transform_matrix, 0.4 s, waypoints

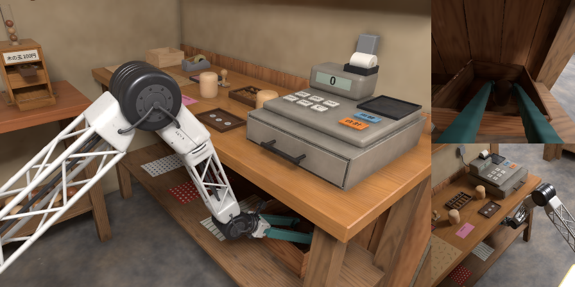R 1205 -138 385, 85 -11 -51, -13 -99 0, 73. Camera 353 -668 1282, 54 70 -47, 79 -61 0
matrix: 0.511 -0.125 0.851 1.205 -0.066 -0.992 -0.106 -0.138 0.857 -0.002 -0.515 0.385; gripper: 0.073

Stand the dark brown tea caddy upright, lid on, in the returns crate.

matrix: 0.511 -0.117 0.852 1.205 -0.062 -0.993 -0.099 -0.138 0.857 -0.002 -0.515 0.382; gripper: 0.100
